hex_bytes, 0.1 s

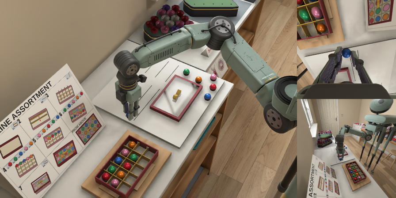R -71 1077 895, 0 100 0, -72 0 70, 26. Base. Camera 1183, 0 75 66, 100 0 0

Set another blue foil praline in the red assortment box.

88A6F7805801808827CDE800800800
